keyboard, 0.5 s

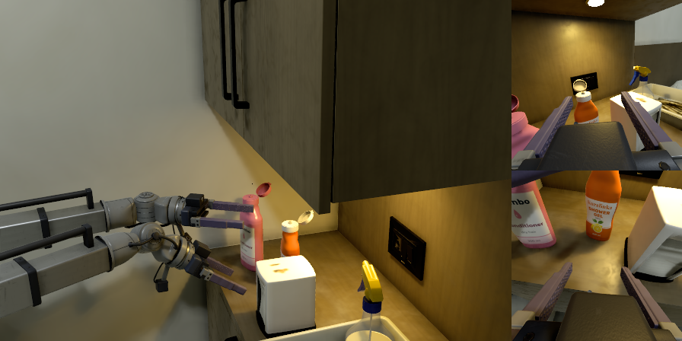R -63 687 1174, 75 60 28, 35 0 -94, 80. L -37 543 1212, 97 0 -24, -24 0 -97, 80. Camera 744, -1 34 94, 100 2 0

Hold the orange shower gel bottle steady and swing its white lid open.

esc
